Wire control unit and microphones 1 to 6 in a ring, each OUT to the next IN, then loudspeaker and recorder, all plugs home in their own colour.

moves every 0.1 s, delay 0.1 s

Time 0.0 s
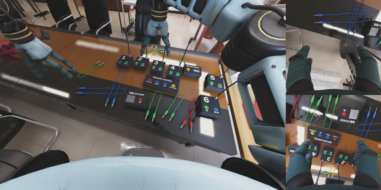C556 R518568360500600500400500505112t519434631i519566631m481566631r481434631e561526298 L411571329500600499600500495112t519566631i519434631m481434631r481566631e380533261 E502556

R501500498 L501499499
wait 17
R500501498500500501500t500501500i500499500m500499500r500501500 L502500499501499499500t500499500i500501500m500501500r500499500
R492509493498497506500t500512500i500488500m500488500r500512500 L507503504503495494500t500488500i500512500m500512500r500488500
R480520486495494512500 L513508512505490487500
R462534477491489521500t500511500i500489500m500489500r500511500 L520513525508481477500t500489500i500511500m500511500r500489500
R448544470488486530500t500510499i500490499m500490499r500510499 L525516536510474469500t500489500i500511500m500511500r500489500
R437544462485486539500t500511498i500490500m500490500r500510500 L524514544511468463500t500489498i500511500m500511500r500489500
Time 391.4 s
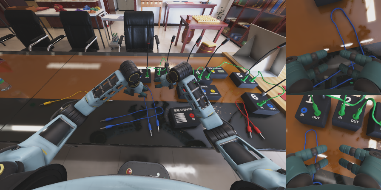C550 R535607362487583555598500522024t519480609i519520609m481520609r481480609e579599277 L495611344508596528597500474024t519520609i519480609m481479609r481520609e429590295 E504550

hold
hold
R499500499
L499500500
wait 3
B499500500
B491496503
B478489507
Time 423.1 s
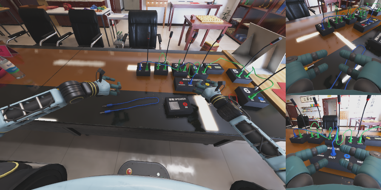C550 R590598354486510598599502514024t519480609i519520609m481521609r481480609e618590226 L468594346556551566576501435023t519520609i519480609m481480609r481520609e379566261 E504550

R503476470495499498500 L498516478478520522500
R501481481496499498500 L498516478480520523500
R499486488497499498500 L497516478481520524500
R499491494 L496517478483519525500
L495517478484518526500
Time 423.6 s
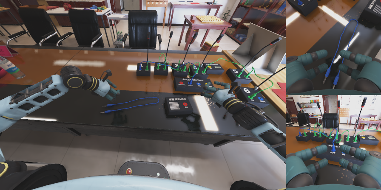C550 R592589342485516598599500515024t519480609i519520609m481521609r481480609e623578215 L467601338548581533556501417023t519520609i519480609m481480609r481520609e383568270 E504550

L495519478486518528500
L494520478487518528500
L494522479489517527500
L494524481491515525500
L495527485494512520500
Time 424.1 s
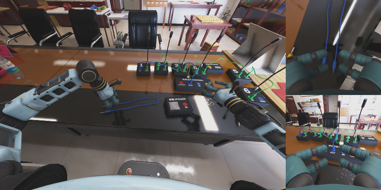C550 R591588342485516598599500515024t519480609i519520609m481521609r481480609e623576215 L464609329520598507533500406023t519520609i519480609m481480609r481520609e392572281 E504550

L496528489496509515500
L498525493498505509500
L498519496
L499511498
hold
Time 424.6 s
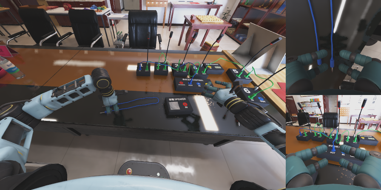C550 R591588342485516598599500515024t519480609i519520609m481521609r481480609e623576215 L462619324501600500521500402023t519520609i519480609m481480609r481520609e396575285 E504550

L500501499500500500500
L500500499
hold
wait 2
L499506500t500499500i500501499m500502499r500499499
L498513501t500497498i500506497m500506497r500495497
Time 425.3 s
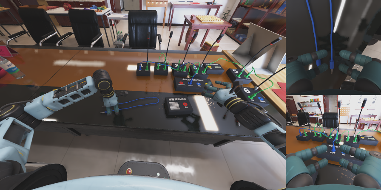C550 R591588342485516598599500515024t519480609i519520609m481521609r481480609e623576215 L462620324500600500521500402023t519520609i519480609m481480609r481520609e397575285 E504550

L498519502t500499500i500502499m500502499r500498499
L498521501t500496498i500506497m500506497r500494497
L499519500t500500501i500500501m500501501r500500501
L499516499t500497499i500505499m500505498r500495499
L500511499t500500501i500500501m500500501r500500501
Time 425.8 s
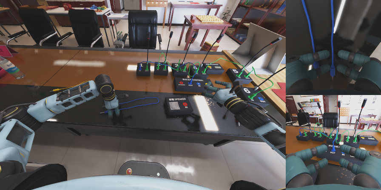C550 R591588342485516598599500515024t519480609i519520609m481521609r481480609e623576215 L462628325500600500521500402016t519517608i519485607m481485607r481516607e397577284 E504550

L500508499t500496499i500505498m500505498r500495498
Lt500500501i500498502m500497502r500502502
hold
hold
Lt500496501i500504501m500504501r500496501
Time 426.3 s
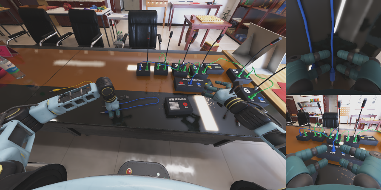C550 R591588342485516598599500515024t519480609i519520609m481521609r481480609e623576215 L462630325500600500521500402013t519515608i519486608m481485608r481515608e397578284 E504550

Li500504501m500504501r500496501
Li500504501r500496501
R499499499 Lt500495501i500505501m500504501r500496501
Lt500495500i500505500m500505500r500495500
Lt500495500i500505500
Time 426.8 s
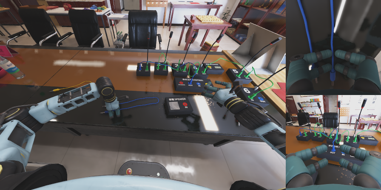C550 R591588342485516598599500515024t519480609i519520609m481521609r481480609e623576215 L462630325500600500521500402002t519509609i519491609m481490609r481510609e397578284 E504550

Lt500495500i500505500m500505500r500495500
Lt500495500i500505500m500505500r500495500
Lt500495500i500505500m500503500r500497500
Lt500497498i500504497m500504497r500496497
Lt500494495i500509493m500509493r500491493
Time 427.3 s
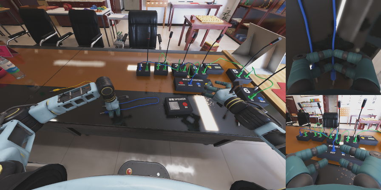C550 R591588342485516598599500515024t519480609i519520609m481521609r481480609e623576215 L462630325500600500521500402000t519506611i519493611m481492611r481508611e397578284 E504550

L499503500t500491492i500514489m500513489r500487489
Li500514489m500514489r500487489
hold
hold
R499499499499500500500 L499500499
R494500499495500499500 L500490502500498500500
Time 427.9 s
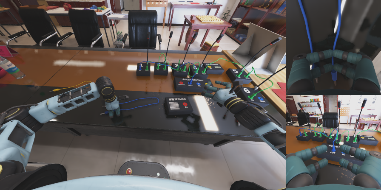C550 R591588342485516598599500515024t519480609i519520609m481521609r481480609e623576215 L462630325500600500521500402000t519505610i519494610m481493609r481507609e397578284 E504550

R488500499490499498500 L501477506500495500500
R481500499484499497500 L505462513500489500500t500493494i500512491m500511491r500489491
R475502499478498496500 L510452519500484500500t500495496i500508494m500508494r500492494e516487522
R468503499473497495500 L517448526500479500500t500495497i500507496m500507496r500493496e524484529
R464504498470496495500 L521447531500476500500e528475533
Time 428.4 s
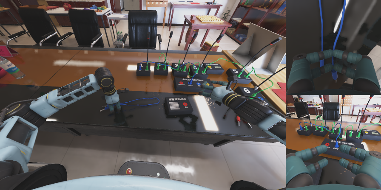C550 R586589342485534593599500516024t519480609i519520609m481521609r481480609e627566221 L464618330500600500533500406000t519505610i519493610m481493610r481508610e399576287 E504550

R462504497469496494500 L525448534500473500500i500507495m500507495e531463535
R462504496468496493500e493438558 L527449535500472500500t500494496i500509494m500508494r500492494e533455533
R463505495468496493500e485437559 L527451535500471500500t500494495i500510493m500510493r500490493e534453530
R463505495468496493500 L527455535501470500500t500493495i500511492m500511492r500489492e538457526
R464504495470496493500 L526463531501469500500t500492494i500512491m500512491r500488491e538467521
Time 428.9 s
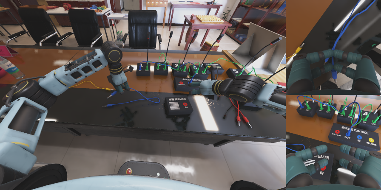C550 R572592340485571569598500521024t519480609i519520609m481521609r481480609e628543241 L474599343500600499565499424000t519505610i519493610m481492610r481507610e411563300 E504550

R467503495473497494500 L525472526501467500500t500492493i500513490m500513490r500487490
R472502496477497495500 L522486518501466500500t500491493i500513489m500513489r500487489
R477502496481498496500 L520498511501466500500
R483501496487498497500 L517512503501466500500
R488501497491499498500 L514524496501466500500
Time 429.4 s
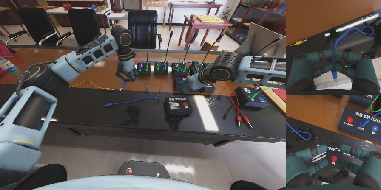C550 R561594339489590541597500525024t519480609i519520609m481521609r481480609e617526259 L483591352499600499592500461000t519505610i519494610m481493610r481507610e424553306 E504550

L512536488501467500500
L510544480501469500500
L507553470501473500500e488527493
L504558463500478500500e484529490
L502558461500483499500
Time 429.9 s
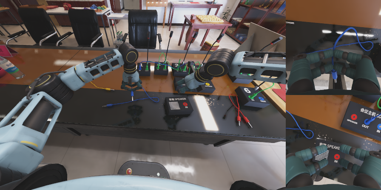C550 R559594338490593536597500525024t519480609i519520609m481521609r481480609e614524263 L488607346499600500600501502000t519505610i519494610m481493610r481507610e425561305 E504550

L501555462500488499500
L501547469500492499500
L501539475499495500500t500492493i500512490m500512490r500488490
L501528483t500494496i500509494m500509494r500491494
L501518488t500496496i500507495m500507495r500493495
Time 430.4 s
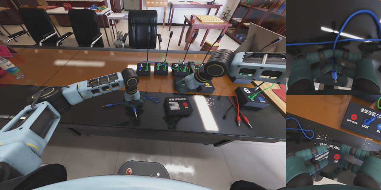C550 R559595338490593536597500525024t519480609i519520609m481521609r481480609e614524263 L488627333499600500599501517000t519505610i519494610m481493610r481507610e419572301 E504550

L500510493
hold
Lt500495496i500508494
Lt500494496i500509494m500509494r500491494
Lt500493495i500510493m500510493r500490493
Li500511492m500511492r500489492
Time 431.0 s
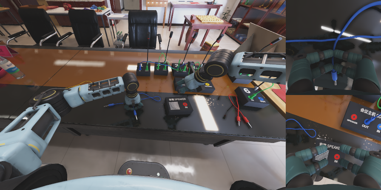C550 R559595338490593536597500525024t519480609i519520609m481521609r481480609e614524264 L488630331499600499598501517000t519506609i519494610m481493610r481507610e419574301 E504550

L500500499t500492494i500512491m500512491r500488491
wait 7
R501499499501500500500
R509501500505501501500 Lt500494495i500509492m500509492r500491492
R519503501511501503500 Lt500503498i500500496m500500496r500500496
R532505502518502505500 Lt500512499i500489499m500490499r500510499
R542507502524503506500 Lt500514500i500486500m500488500r500513500
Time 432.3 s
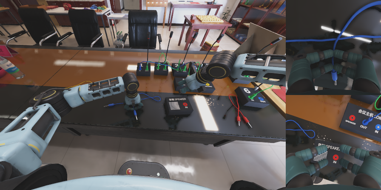C550 R561595339490591540597500525024t519480609i519520609m481521609r481480609e616525261 L489630331499600499598501517000t519506609i519494609m481492609r481508609e419574300 E504550

R550508502528504507500 Lt500512501i500486501m500487501r500513501
R553509502531504507500 Lt500507501i500493501m500493501r500507501
R553510502533503508500 Lt500504500m500497500r500504500
R550511503535502507500 Lt500503500r500501500
R540510504535499507500
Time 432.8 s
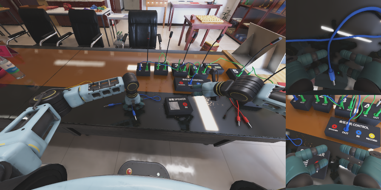C550 R580598341484569571598501521024t519480609i519520609m481521609r481480609e628546238 L489630331499600499599501517025t519521609i519480609m481480609r481520609e419574301 E504550

R525509505535495507500 Lt500501500i500501500m500501500r500499500
R500508507532488508500 Lt500496498i500506497m500506497r500495497
R474507509528481508500 L499498500t500493496i500510494m500510494r500490494
R450504512522476508500 L498488500t500491495i500512492m500512492r500488492
R434502513517474507500 L497477500501502500500t500501502i500496502m500496502r500503502
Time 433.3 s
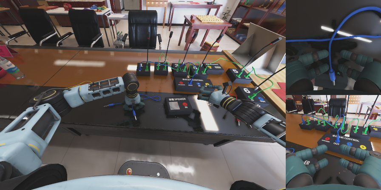C550 R588601345472529591596500530024t519480609i519520609m481521609r481480609e627568223 L488630331499600499599501517019t519519607i519484607m481484607r481517607e419574301 E504550

R425500513511474505500 L492468503501508500500
R421499510505476502500 L485465505500515500500
R422498505498482498500 L480471508500522500500
R426498500492488493500 L476482509500526500500
R433499496485495488500 L474490510500528500500
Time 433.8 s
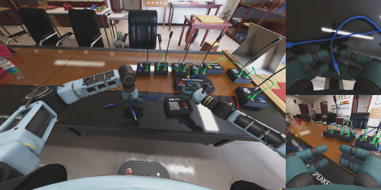C550 R559601350442513580581500559024t519480609i519520609m481521609r481480609e624576239 L485619333499600500600501504023t519520609i519481609m481481609r481519608e416570301 E504550

R440500491479501483500 L472494511500531500500
R448503487474506480500 L470495511500532500500
R453505483471508478500 L469496511500534500500
R456506480470509478500 L468496510500534500500e482491491
R457505480470510478500 L468496510500534500500e484490492
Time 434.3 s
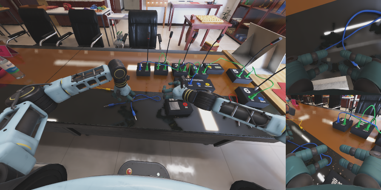C550 R535602348448544573582501558024t519480609i519520609m481521609r481480609e621566259 L475616337500600500593500463023t519520609i519481609m481480609r481520609e409567298 E504550

R457504480469510479500 L468497510500534500500
R458504481469510480500 L468498509500534500500
R458504480468511482500 L468499509500534500500
R459504480468511483500 L468501509500534500500
R458504480468511484500 L468502508501533500500
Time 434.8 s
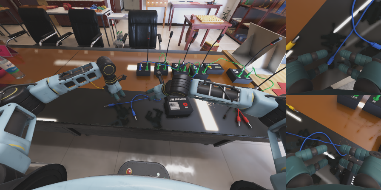C550 R518605341473582551589501546024t519480609i519520609m481521609r481480609e604561283 L462615342500600500566500425023t519520609i519481609m481480609r481520609e402564294 E504550

R456505479468511485500 L470503507501531501500
R454508480469510487500 L474503505501527501500
R453512481472509489500 L479503504500522501500
R455515485478507493500 L484502503500517500500
R460518490486505496500 L490501502500512500500
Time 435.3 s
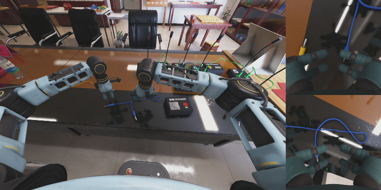C550 R501609333496599513595500532024t519480609i519520609m481521609r481480609e575559297 L451617345500600501531501405023t519520609i519481609m481480609r481520609e397563290 E504550

R469517494492503498500 L494501501
R479514497
R488508499
R494504500
hold
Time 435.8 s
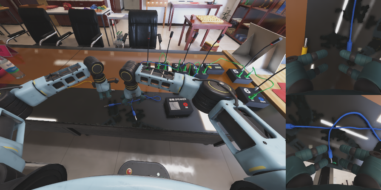C550 R489615330500600500596500527024t519480609i519520609m481521609r481480609e559561298 L448617346501600501521500402023t519520609i519481609m481480609r481520609e396563289 E504550

hold
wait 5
L501499499
R502499499 L502498499
hold
hold
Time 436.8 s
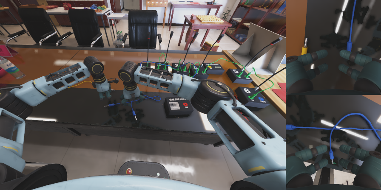C550 R489615330500600500596500527024t519480609i519520609m481521609r481480609e558562298 L448617346500600501521500402023t519520609i519481609m481480609r481520609e396563289 E504550

hold
R500501499500499500500t500501500i500499500m500499500r500501500
R497509497500497500500i500498499m500498499r500502499
R495519495500494500500t500504498i500494497m500494497r500506497
R494529495500493500500t500501499i500498499m500498499r500502499
R494533495500493500500t500504498i500494497m500494497r500506497
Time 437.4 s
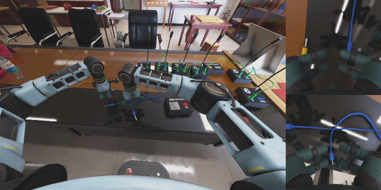C550 R488618330500600500595500530021t519482609i519518608m481519608r481481608e557563298 L448617346500600501521500402023t519520609i519481609m481480609r481520609e396563289 E504550

R496531496t500500501i500499501m500499501r500501501
R498524498t500504499i500495498m500495498r500505498e495507498
R500517498t500500501i500499501m500499501r500500501e497504499
R501511499t500504498i500495498m500495498r500505498
Rt500499501i500503502m500502502r500498502
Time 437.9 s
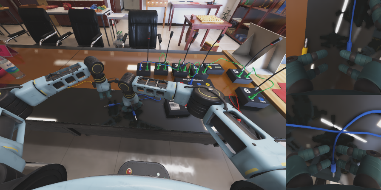C550 R486629329501600500593500536012t519485608i519513607m481514607r481486607e555567297 L448617346500600501521500402023t519520609i519481609m481480609r481520609e396563289 E504550

Ri500503502
Rr500496503
Rt500503502i500497502m500497502r500503502
hold
Rt500504501m500496501r500504501
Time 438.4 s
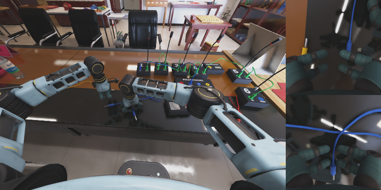C550 R486630329500600500593500536013t519486608i519514608m481514608r481486608e555568297 L448617346500600501521501402023t519520609i519481609m481480609r481520609e396563289 E504550

Rt500504501i500496501m500495501r500505501
Rt500505500i500495500m500495500r500505500
Rm500495500r500505500
Rt500505500i500495500m500501500r500499500
Rt500505500i500495500
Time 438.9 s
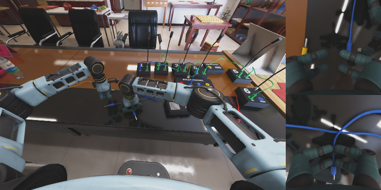C550 R486630329500600500593500536000t519492609i519508609m481509609r481491609e555568297 L448617346500600501521501402023t519520609i519481609m481480609r481520609e396563289 E504550

Rt500500499i500499499m500499499r500501499
Rt500503497i500495496m500493496r500507496
Rt500505495i500491493m500489493r500511493
Rt500508494i500488491m500487491r500513491
hold
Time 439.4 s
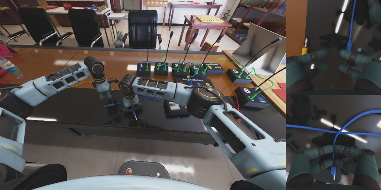C550 R486630329500600500593500536000t519494608i519507608m481508609r481492609e555568297 L448617346500600501521500402023t519520609i519481609m481480609r481520609e396563289 E504550

hold
hold
R501499499
R502490498
R505480497 L502500498
R515470495501501500500t500505497i500493495m500492494r500508494 L508500494
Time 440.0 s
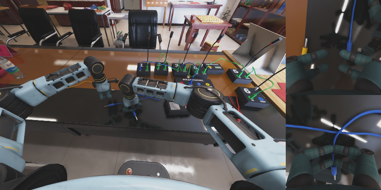C550 R486630329500600500593500536000t519494608i519506608m481508609r481492609e555567297 L448617346500600501521500402023t519520609i519481609m481480609r481520609e397563289 E504550

R527466491501502500500t500503498i500496497m500494496r500506496 L516500488
R538468488500503500500i500495497 L525500482
R544474486500504500500t500504497i500494495m500492495r500507495 L532501478499501501500
R542481487500504500500t500505497i500492495m500491494r500509494 L532501478e509501508
R537487488500504500500t500506496i500491494m500490493r500510493 L528501481
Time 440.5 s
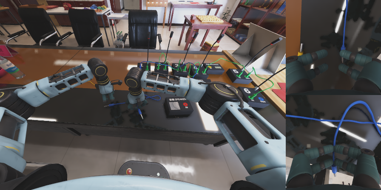C550 R496618326500600501594500533000t519494608i519507608m481508609r481492609e568564298 L455618341500600501521501402023t519520609i519481609m481480609r481520609e398564290 E504550

R527492491t500506495i500490493m500489492r500511492 L520500486
R518495494t500507495i500489492m500488491r500512491 L513500490
R510497496t500506495i500491493m500490492r500510492 L507499494
Rt500504497i500494496m500493495r500507495
Rt500503498i500495497m500494496r500506496
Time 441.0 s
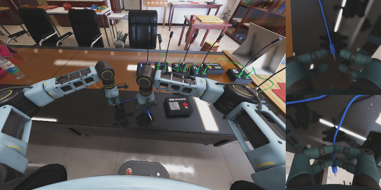C550 R506615323499600501595500530000t519494608i519506608m481508609r481492609e578563296 L462618336499600500520500402023t519520609i519481609m481480609r481520609e400564292 E504550

hold
L501500499
hold
hold
hold
L506501502500496500500t500496500i500503500m500504500r500496500
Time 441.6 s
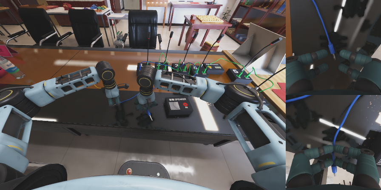C550 R506615323500600501595500530000t519494609i519506609m481508609r481492609e578563296 L463618336500600500520500402023t519520609i519481609m481480609r481520609e400564292 E504550

L513504506500492500500t500498499i500503499m500503499r500497499
L525509513501484500500t500496500i500503500m500503500r500497500
L533514518501479499500t500497498i500504498m500504498r500496498
L530520516501481499500t500500501i500500501m500500501r500500501
L522524511501486499500t500497499i500505498m500505498r500495498
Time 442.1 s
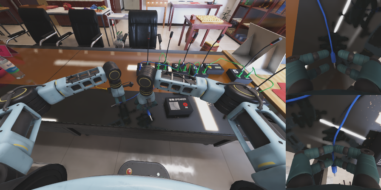C550 R506615323500600501595500530000t519494609i519506609m481508609r481492609e578563296 L470621340500600500536500407015t519516608i519484608m481484608r481516608e406566296 E504550

R501499499 L512523505t500500501i500499501m500499501r500501501
L505520502
L502514500i500498501m500498501
L501509500t500495501i500504501m500504501r500496501
L501505499t500495500
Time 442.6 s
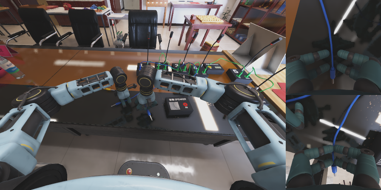C550 R507615323500600501595500530000t519494609i519506609m481508609r481492609e578563296 L474629342501600500545500411015t519516609i519484609m481484609r481516609e411570298 E504550

Lt500495500i500505500m500505500
Lt500495500i500505500m500505500r500495500
Lt500495500i500505500m500505500r500495500
Lt500495500i500505500m500505500
Lt500495500i500505500m500505500r500495500
